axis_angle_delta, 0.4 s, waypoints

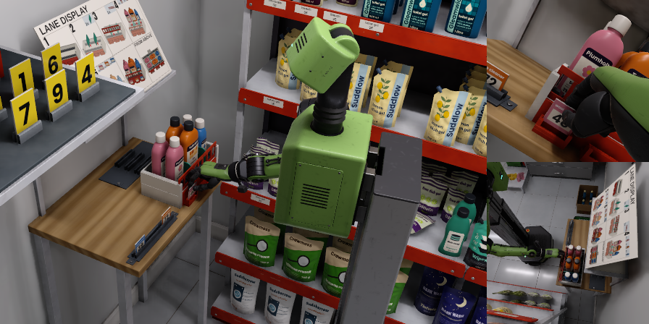R 442 -395 911, 47 3 -88, 88 -9 47, 0, tips 19 58 117, 22 70 127, 4 69 125, -10 38 59. Base. Camera -9 1077 2125, 17 -80 -58, -97 -25 7

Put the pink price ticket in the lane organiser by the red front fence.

position: -0.3 0.0 -0.8; rotation: -0.54 -0.61 -0.59 0.1; thumb: -0.1 -0.1 -0.2; index: 0.0 -0.3 -0.1; middle: 0.0 -0.1 0.1; ring: 0.0 0.0 0.0
